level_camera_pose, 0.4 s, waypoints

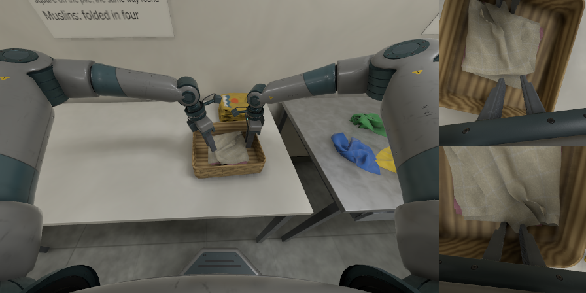R 141 555 506, -1 100 0, -1 0 100, 28. L -36 486 427, 24 97 0, 49 -12 -86, 32. Base. Head 0 49. Camera 575, 0 75 66, 100 0 0
R535639377499600500499500600028 L491622357524597500549488414032 B500500500 E500500

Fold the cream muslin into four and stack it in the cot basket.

R536639377500600500499500600017 L491621357524597500549488414032 E500499
